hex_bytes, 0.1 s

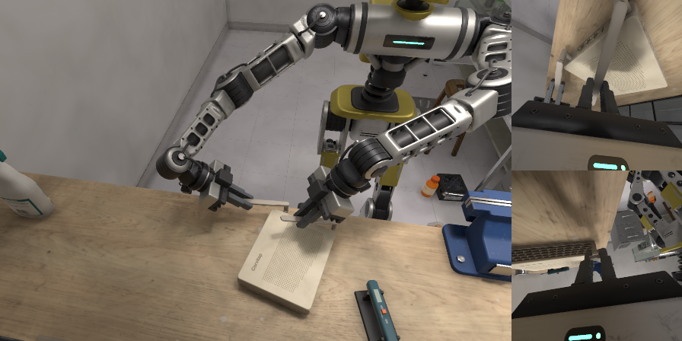R -32 637 466, 77 64 -4, 5 0 100, 14. L 93 602 391, -55 83 -10, 19 0 -98, 14. Camera 675, -1 74 67, 100 2 0

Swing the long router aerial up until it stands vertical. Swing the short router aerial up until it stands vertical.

800800800800800800E1B8127FC7418097E17FAE1B
